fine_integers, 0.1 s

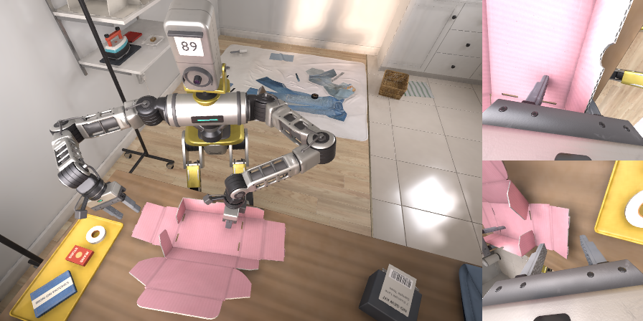R 397 -272 92, 9 44 -90, 6 -90 -43, 65. L 396 70 15, -2 -13 -99, -98 18 0, 53. Base. Camera 834 91 850, -65 3 -76, 5 100 0
39743,-27192,9221,-26876,-541,-1400,6520,39563,6979,1547,19420,-23404,1292,5313,0,0,0

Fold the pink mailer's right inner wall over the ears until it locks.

39439,-25620,8223,-26980,1405,-795,6520,39380,7091,-153,19243,-23178,797,5391,-6,0,0
